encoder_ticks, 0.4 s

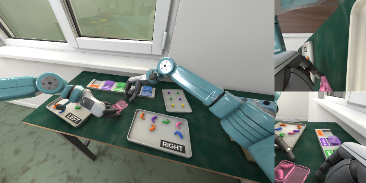R joints 100 3 -70 62 103 -63 2, 591 135 19, -50 29 -82, 51 86 0, 6, tips 15 32 124, 15 62 126, 6 44 74. L joints 127 77 -112 127 128 -37 -110, 511 182 13, 59 -36 -72, 52 86 -1, 40, tips 15 -9 125, 15 -84 126, 7 -44 74. Torso joints 47. Base. Camera 284 19 357, 72 17 -68, 23 -97 0
3191,2080,1247,2749,3220,1326,2066,6,15,32,124,15,62,126,6,44,74,3498,2925,774,3498,3504,1632,795,40,15,-9,125,15,-84,126,7,-44,74,47,0,0,2048

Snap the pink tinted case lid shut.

3190,2081,1247,2752,3220,1327,2067,5,15,32,124,15,61,126,6,44,74,3496,2923,774,3496,3503,1634,795,33,15,-13,125,15,-80,126,7,-44,74,47,0,0,2048
